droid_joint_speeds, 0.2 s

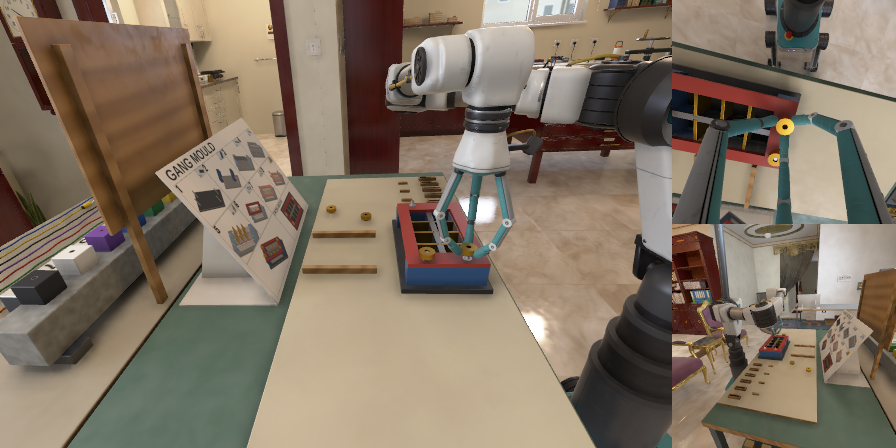R joints 98 38 -77 122 -82 101 -157, 377 -68 95, 0 0 -100, 47 88 0, 20, tips 0 -16 198, 15 10 199, -14 8 199. Torso joints 257. Base. Camera 641 392 417, -7 -88 -47, -99 12 -6

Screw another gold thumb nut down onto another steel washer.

[-0.02, 0.01, -0.01, 0.02, -0.03, -0.01, 0.00, 0.97, 0.000, 0.000, 0.000, 0.000, 0.000, 0.000, 0.000, 0.000, 0.000, 0.000, 0.000, 0.000, 0.00]
